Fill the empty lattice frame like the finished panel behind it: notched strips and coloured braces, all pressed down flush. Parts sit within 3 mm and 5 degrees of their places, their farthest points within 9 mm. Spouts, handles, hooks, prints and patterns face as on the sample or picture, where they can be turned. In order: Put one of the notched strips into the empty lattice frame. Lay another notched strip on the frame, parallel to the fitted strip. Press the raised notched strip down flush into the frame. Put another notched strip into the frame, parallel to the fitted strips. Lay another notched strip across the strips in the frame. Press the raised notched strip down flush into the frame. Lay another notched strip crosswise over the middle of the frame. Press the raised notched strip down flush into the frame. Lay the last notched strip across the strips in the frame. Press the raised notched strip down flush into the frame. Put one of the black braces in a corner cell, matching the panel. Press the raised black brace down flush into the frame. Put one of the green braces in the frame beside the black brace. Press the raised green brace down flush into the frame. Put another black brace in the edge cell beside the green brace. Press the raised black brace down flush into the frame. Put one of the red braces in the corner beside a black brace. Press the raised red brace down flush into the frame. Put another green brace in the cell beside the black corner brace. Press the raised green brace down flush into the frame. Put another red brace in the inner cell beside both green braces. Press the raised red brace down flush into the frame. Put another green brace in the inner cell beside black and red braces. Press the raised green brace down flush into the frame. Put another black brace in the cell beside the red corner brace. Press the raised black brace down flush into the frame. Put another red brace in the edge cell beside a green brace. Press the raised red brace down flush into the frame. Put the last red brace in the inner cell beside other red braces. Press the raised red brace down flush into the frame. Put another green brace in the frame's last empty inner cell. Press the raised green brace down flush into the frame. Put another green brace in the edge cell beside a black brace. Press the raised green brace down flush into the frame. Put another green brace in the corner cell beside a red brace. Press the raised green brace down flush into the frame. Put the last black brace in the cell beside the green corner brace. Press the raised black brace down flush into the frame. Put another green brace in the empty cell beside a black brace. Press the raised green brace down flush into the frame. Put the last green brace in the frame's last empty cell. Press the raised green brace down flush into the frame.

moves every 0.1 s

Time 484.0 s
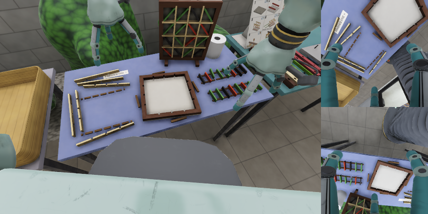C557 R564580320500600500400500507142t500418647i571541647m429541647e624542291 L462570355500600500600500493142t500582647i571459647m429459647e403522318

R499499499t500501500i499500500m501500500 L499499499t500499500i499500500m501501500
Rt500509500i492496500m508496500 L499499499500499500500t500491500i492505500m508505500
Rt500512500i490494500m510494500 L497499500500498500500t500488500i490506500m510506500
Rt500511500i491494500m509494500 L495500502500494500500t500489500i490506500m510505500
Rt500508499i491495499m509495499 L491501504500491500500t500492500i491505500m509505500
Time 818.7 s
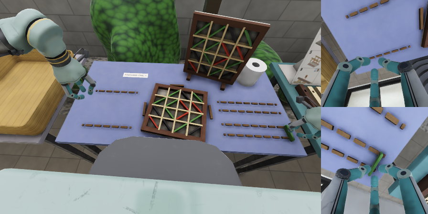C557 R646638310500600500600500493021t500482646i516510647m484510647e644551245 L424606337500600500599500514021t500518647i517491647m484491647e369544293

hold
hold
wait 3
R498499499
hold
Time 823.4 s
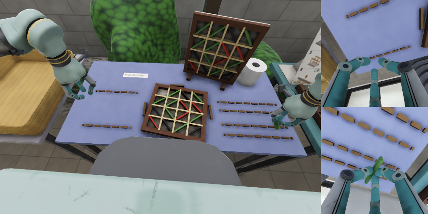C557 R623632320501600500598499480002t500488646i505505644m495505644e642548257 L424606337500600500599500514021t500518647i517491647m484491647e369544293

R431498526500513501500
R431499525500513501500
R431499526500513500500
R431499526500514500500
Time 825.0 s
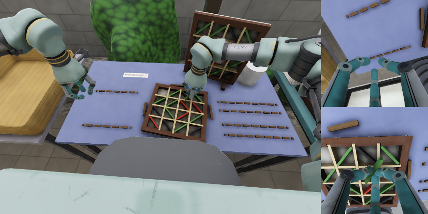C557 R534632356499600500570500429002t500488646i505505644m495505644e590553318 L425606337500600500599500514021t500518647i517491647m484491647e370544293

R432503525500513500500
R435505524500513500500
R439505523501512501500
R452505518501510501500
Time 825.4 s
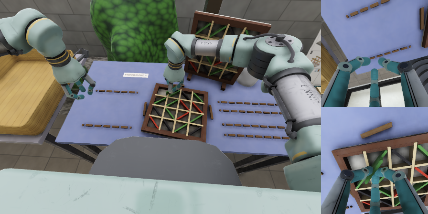C557 R512633365500600500559500419002t500488646i505505644m495505644e568557324 L425606337500600500599500514021t500518647i517491647m484491647e370544292

R466504512
R482501506501504500500
hold
hold
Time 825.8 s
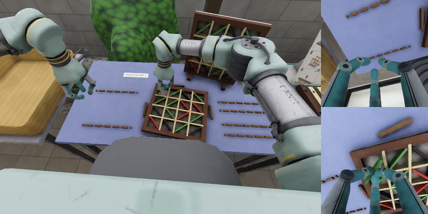C557 R503635368499600500554500416002t500488646i505505644m495505644e557559325 L425606337500600500599500514021t500518647i517491647m484491647e370544293

hold
R501499499
hold
R501501499501499500500
R502504498502499501500
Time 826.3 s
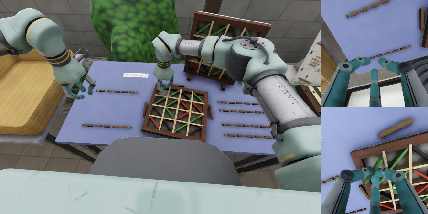C557 R503635368499600501554501416002t500488646i505505644m495505644e557559325 L425606337500600500599500514021t500518647i517491647m484491647e370544293

R503507498
R503507498
R502506499
R501505499
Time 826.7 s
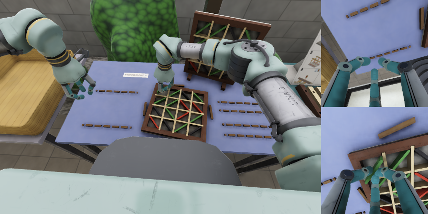C557 R503638368499600502554503416002t500488646i505505644m495505644e558560325 L425606337500600500599500514021t500518647i517491647m484491647e370544293

R500506499
R500506498
R501505498
hold
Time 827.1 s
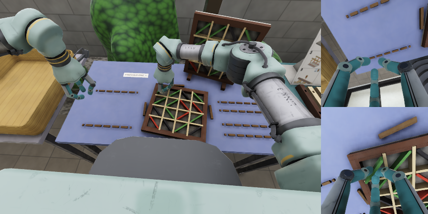C557 R503639369499600503554503416001t500489646i505506644m495506644e558561325 L425606337500600500599500514021t500518647i517491647m484491647e370544293

hold
R501501498
R501499498t500520489i479486483m521486483
Rt500507497i492495495m508495495
Rt500499500i501500500m499500500
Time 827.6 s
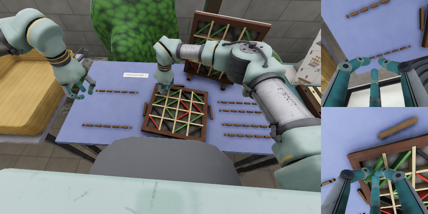C557 R503639368499600502554503416002t500488646i505506644m495506645e558561325 L425606337500600500599500514021t500518647i517491647m484491647e370544293

Rt500498500i502501500m498501500
Rt500497500i502501500m498501500
Rt500496499i503501499m497501499
Rt500493500i507503501m492503501
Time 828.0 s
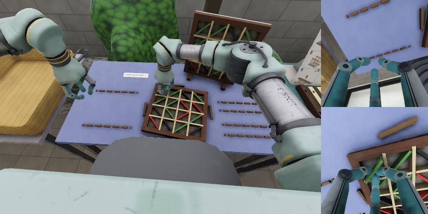C557 R503639368499600502554503416009t500485646i508508645m492508645e558561325 L425606337500600500599500514021t500518647i517491647m484491647e370544293

Rt500495500i509503501m491503501
Rt500498501i507502502
Rm496501501
R501498499i502500501m498500501
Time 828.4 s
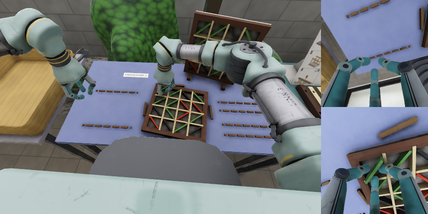C557 R503639368499600502554503416023t500480647i516510646m484510646e558561325 L425606337500600500599500514021t500518647i517491647m484491647e370544293

R501495498
R501491498
R501487498
R501486499
